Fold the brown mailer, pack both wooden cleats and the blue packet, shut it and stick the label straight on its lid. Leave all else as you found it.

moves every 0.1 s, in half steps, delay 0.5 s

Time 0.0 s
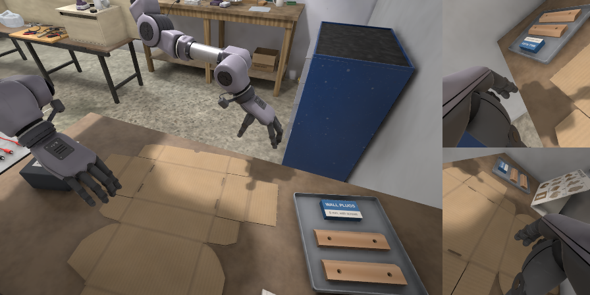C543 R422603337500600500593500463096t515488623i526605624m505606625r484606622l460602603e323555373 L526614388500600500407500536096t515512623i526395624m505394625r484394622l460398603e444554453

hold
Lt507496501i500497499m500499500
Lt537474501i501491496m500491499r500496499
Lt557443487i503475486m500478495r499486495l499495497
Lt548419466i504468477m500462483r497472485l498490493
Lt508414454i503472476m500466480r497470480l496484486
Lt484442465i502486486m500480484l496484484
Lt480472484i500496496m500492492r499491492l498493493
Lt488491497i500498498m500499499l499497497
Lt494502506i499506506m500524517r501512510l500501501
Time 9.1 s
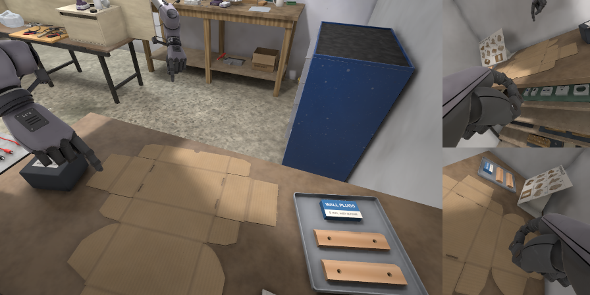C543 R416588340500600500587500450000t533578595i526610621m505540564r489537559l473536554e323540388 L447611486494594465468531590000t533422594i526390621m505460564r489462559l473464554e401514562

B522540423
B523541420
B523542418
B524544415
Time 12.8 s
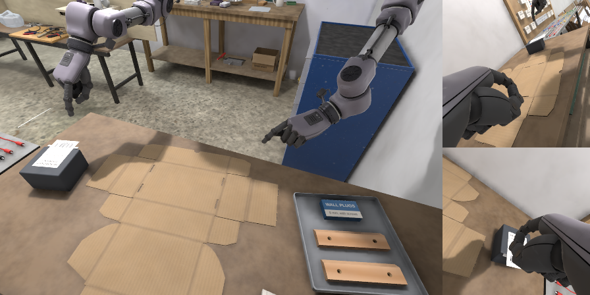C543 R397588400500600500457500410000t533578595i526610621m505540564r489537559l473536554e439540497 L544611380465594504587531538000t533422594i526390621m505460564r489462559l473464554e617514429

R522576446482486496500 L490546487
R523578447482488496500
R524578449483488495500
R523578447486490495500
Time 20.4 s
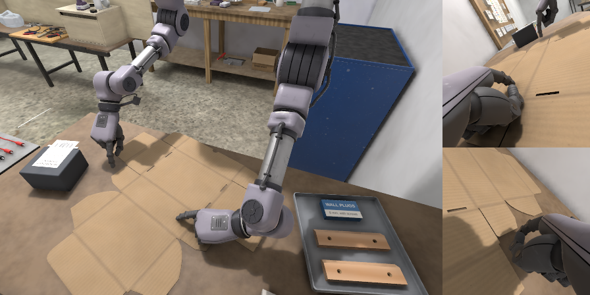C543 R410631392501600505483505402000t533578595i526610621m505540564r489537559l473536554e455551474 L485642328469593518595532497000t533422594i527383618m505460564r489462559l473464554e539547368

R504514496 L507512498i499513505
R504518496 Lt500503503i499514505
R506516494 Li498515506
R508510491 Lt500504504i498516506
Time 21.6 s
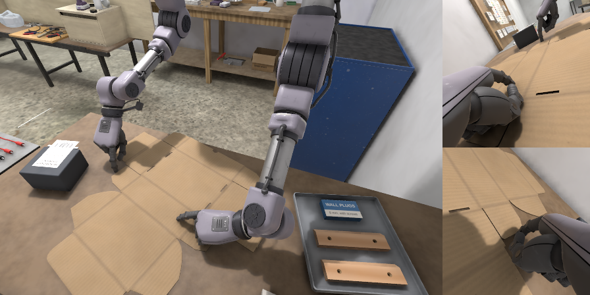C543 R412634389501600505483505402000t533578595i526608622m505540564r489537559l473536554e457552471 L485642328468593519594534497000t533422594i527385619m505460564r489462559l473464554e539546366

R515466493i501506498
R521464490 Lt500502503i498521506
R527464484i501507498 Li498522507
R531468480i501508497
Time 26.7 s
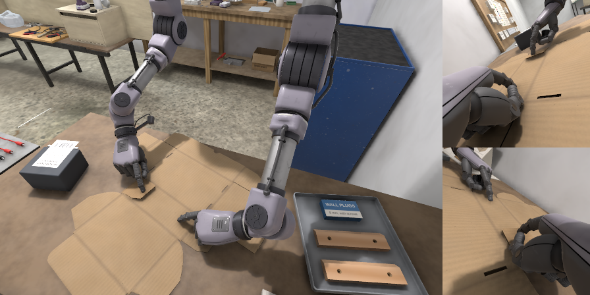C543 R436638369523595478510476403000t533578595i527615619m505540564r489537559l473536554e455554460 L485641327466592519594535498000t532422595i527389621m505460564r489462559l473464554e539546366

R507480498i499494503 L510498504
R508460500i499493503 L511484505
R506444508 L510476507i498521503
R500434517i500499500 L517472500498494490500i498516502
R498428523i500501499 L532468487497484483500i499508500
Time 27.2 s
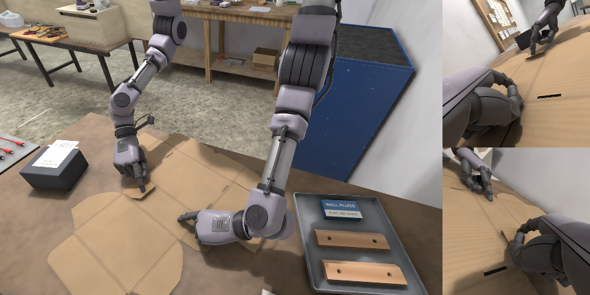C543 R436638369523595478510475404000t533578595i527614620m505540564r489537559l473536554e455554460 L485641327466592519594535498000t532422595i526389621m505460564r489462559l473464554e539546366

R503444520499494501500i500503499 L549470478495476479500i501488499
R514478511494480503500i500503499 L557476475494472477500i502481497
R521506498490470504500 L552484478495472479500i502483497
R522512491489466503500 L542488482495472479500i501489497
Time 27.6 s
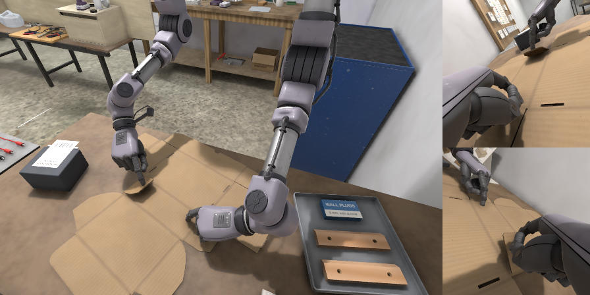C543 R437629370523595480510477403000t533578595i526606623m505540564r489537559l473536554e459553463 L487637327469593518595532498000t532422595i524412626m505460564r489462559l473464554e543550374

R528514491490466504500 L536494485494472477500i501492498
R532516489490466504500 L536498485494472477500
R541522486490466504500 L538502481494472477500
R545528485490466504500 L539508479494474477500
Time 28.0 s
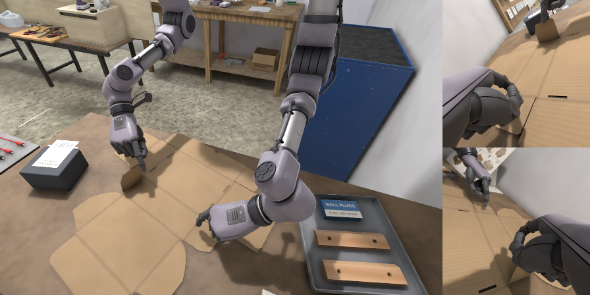C543 R438620373523595479519475405000t533578595i526609622m505540564r489537559l473536554e461552469 L497631323481598511597518514000t532422595i525400624m505460564r489462559l473464554e551553386

R552534483490466504500 L529508484495480482500
R558538483490466504500 L515504493498490490500
R562542482490466504500
R565544485490468504500 L500502500
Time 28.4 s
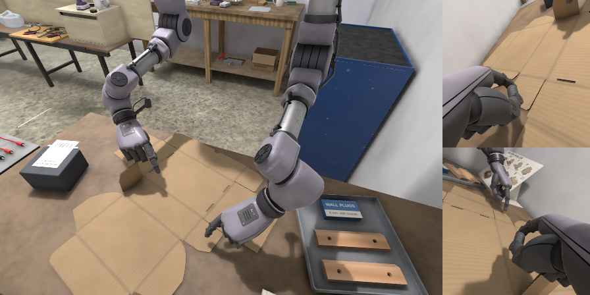C543 R445624371525594478542469415000t533578595i526610622m505540564r489537559l473536554e458553464 L506630319495600505594503534000t532422595i526390622m505460564r489462559l473464554e553554394

R551542488493476504500
R525538494497488503500
R503532500
R492524506
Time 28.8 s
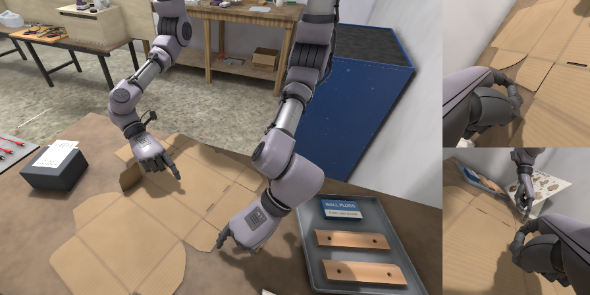C543 R456631367527594477563465431000t533578595i526610622m505540564r489537559l473536554e459554455 L512631316504600503589495545000t532422595i526390622m505460564r489462559l473464554e553554396

R490518507
R492516509
R490520510501500501500
R488522513t500497503
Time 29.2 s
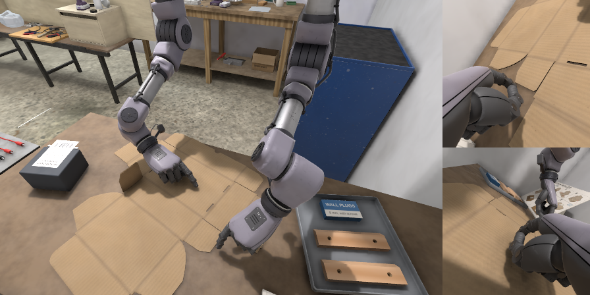C543 R465640365528593477573464442000t533578595i526610622m505540564r489537559l473536554e460554444 L512631316505600503589495545000t532422595i526390622m505460564r489462559l473464554e553554396

R488522513i499493503
Rt500495506i499489505
Rt500494507i499487506
Rt500493508i498486506
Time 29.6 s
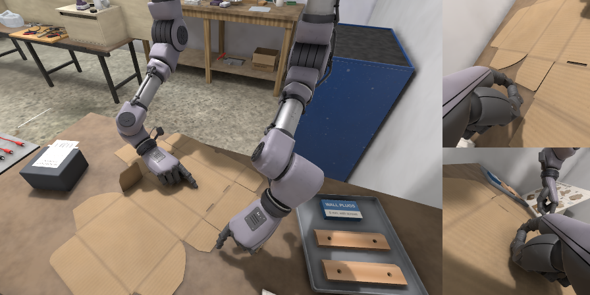C543 R464642366529593477572463442000t533581591i527616619m505540564r489537559l473536554e457554443 L512631316505600503589495544000t532422595i526390622m505460564r489462559l473464554e552554396

Rt500491510i498485506m500499500
Ri498484507
Rt500490511i498482507
Rt499489512i498481507 L496500504
Rt499488513i498480507
Rt499487513i498479507
Rt500485515i498477507
Rt500484516i498476507
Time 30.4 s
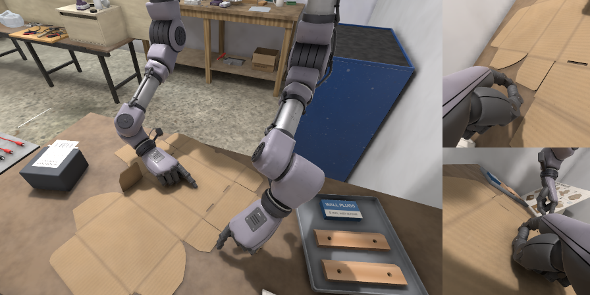C543 R463643366530592476572462442000t532584587i527619617m505540564r489537559l473536554e455554443 L512631316505600503589495544000t532422595i526390622m505460564r489462559l473464554e552554396

Rt500483517i497475507 L497502503
Rt500483517i498478506 L497508506
Rt499482517i498477506 L499514507
Rt499482517 L499518507500498500500
Rt499483516i498477506 L499518507
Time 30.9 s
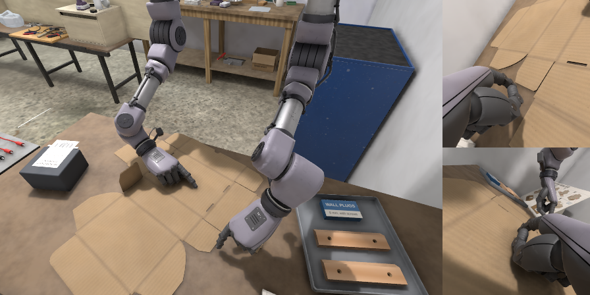C543 R464642366531592476572461442000t532582588i527616618m505540564r489537559l473536554e456554443 L512631316505600503589495544000t532422595i526390622m505460564r489462559l473464554e552554396

Rt499483516 L492510509
Rt499482516i498477506 L486504512i500499499
Rt499482516i498477506 L483502514
Ri498476506 L483500514
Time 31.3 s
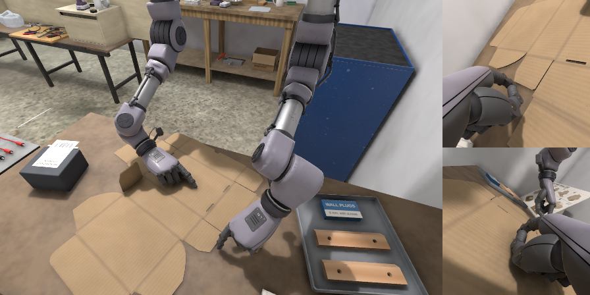C543 R464642366531592476572461442000t532580591i527613619m505540564r489537559l473536554e456554443 L512632316505600502589495544000t532422595i526390622m505460564r489462559l473464554e552554396

Rt499482516 L489498512
Ri497475506 L489496512i500499500
Rt499483515 L493486510
L490478510i500497499
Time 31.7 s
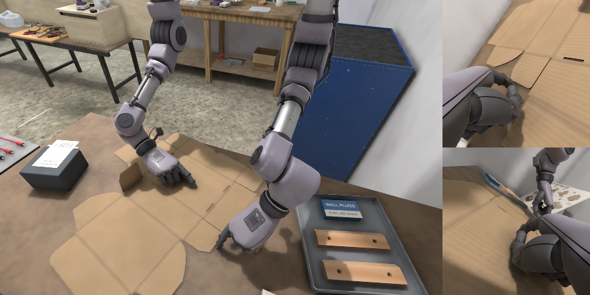C543 R464642365531592476572461442000t532580592i527613620m505540564r489537559l473536554e456554443 L511635317505600502589495545000t532422595i526390621m505460564r489462559l473464554e551554397

L488472513
Rt499484515 L483468514
Rt499485514 L479466519i501495498
L475466523
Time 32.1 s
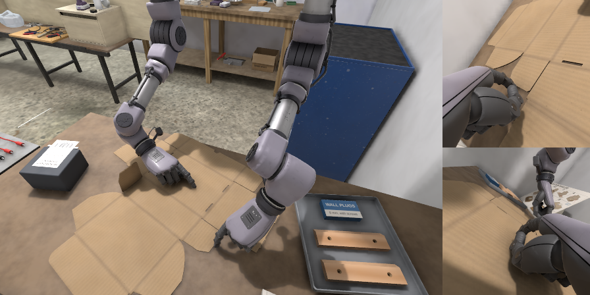C543 R464641365531592476571461442000t532578593i526610621m505540564r489537559l473536554e456554443 L510634318505600502589495546000t532422595i526391622m505460564r489462559l473464554e550555398

Ri498478506 L469470526i501494498
Rt499486513 L472476523503504503500
L494484506504510510500i501493497
Ri498479505 L521494484507518515500
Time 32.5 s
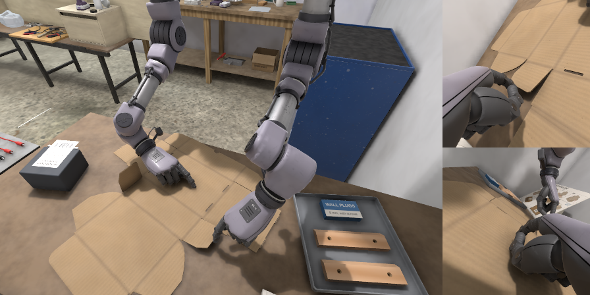C543 R464641365532592476571460442000t533578594i526610621m505540564r489537559l473536554e455554443 L509628319505600502589495546000t532422595i526393622m505460564r489462559l473464554e550555401

Rt500486512i498479505 L535514470507520518500i500498499
Ri498479505 L531534471507516518500i500503501
Rt500487512 L525546477506514517500i500504502
L524548478506514517500
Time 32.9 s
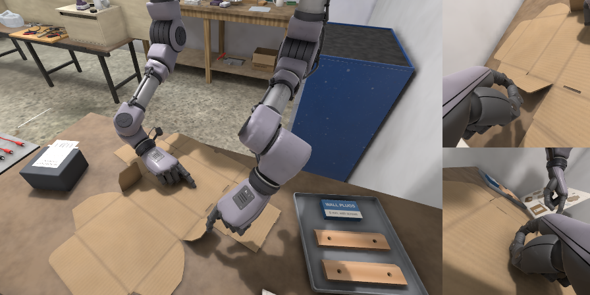C543 R464641365532592476571460442000t533578594i526610622m505540564r489537559l473536554e455554443 L505621322504600501589495546000t532422595i526393622m505460564r489462559l473464554e547554406

L515550484506514517500
L504550490506514520500
Rt500487512 L497550494506514520500
Ri498479505 L499544496506514517500
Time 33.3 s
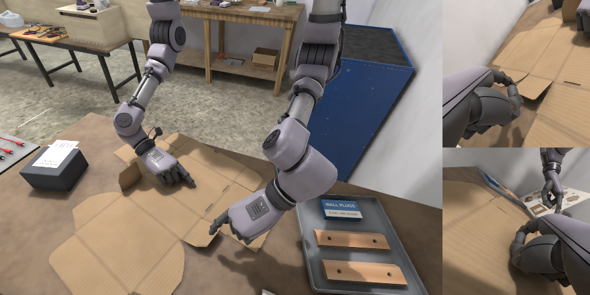C543 R463641366531592476571460442000t532578593i527611622m505540564r489537559l473536554e455554443 L509623318493600507594505535000t532422595i527387620m505460564r489462559l473464554e558554395

Rt500488511 L499526499503508511500
Ri498479504
Ri498478504
Ri498477504
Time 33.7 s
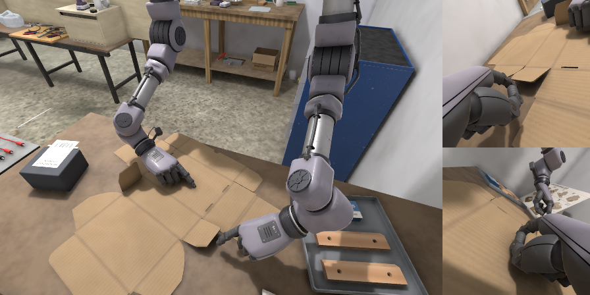C543 R463641366531592476571460442000t532578593i527611621m505540564r489537559l473536554e455554443 L512633314481597512595515525000t532422595i526390621m505460564r489462559l473464554e560551380

Rt500488511
hold
Rt500489511i498476505 L497504506
hold
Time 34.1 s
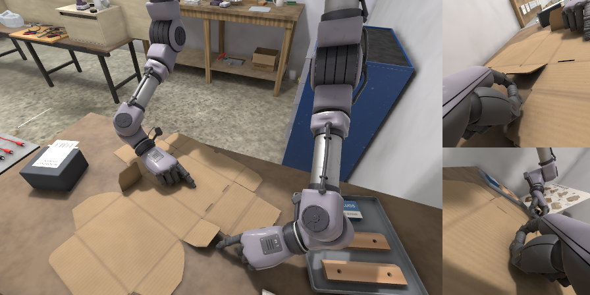C543 R463642366531592476572461442000t533579593i527611621m505540564r489537559l473536554e455554443 L512639313473595516595523520000t532422595i526390621m505460564r489462559l473464554e557548369

hold
Ri497475505
hold
Rt499490510
Ri497474506 L487498510
L469494523
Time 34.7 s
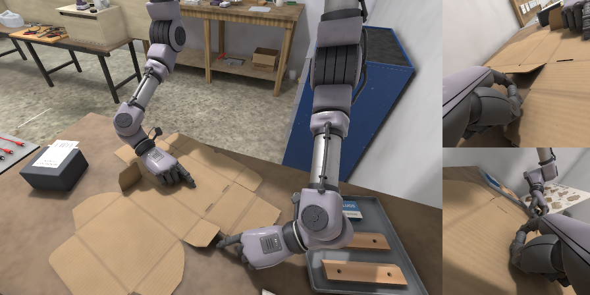C543 R463642366531592476572461442000t533579592i527611620m505540564r489537559l473536554e455554443 L512639313474595516595523520000t532422595i526390621m505460564r489462559l473464554e557548369

L458484532
Rt500490510 L461470529
L467462526
L462460528
Rt500491510i497473506 L455466535
L448476539i500499499
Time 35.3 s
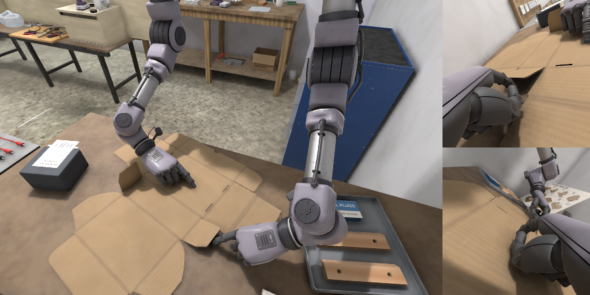C543 R463642366531592476572461442000t532579592i527611621m505540564r489537559l473536554e455554443 L508638316474595516595523520000t532422595i526390622m505460564r489462559l473464554e556549372

L444492544
L441508544i500498499
L447524541
Ri497472506 L454536536
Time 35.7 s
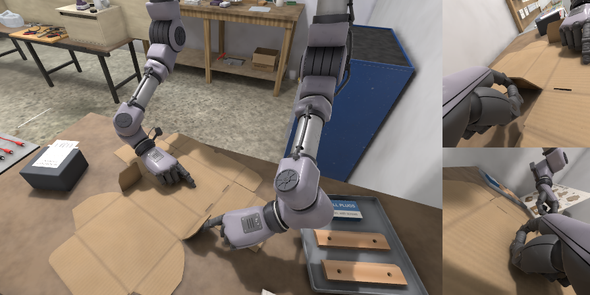C543 R463642366531592476571460442000t532579592i527611621m505540564r489537559l473536554e455554443 L501630321474595515595523520000t532422595i526391622m505460564r489462559l473464554e556552383

L468542528
L478540517i500499500
L490530510
Ri497471506 L500522506
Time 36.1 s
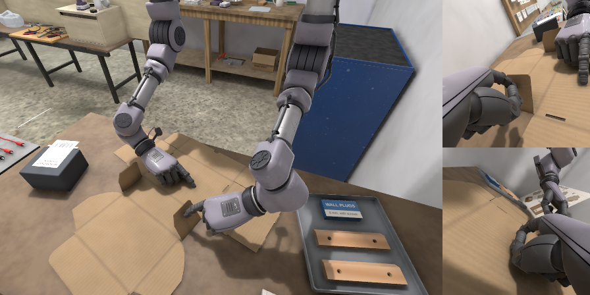C543 R463642366532592476571460442000t532579592i527611621m505540564r489537559l473536554e455554443 L490629329474595516595523520000t532422595i526391621m505460564r489462559l473464554e550554392

L506514503
Ri497471505 L501512504
L500510503
Li499505502
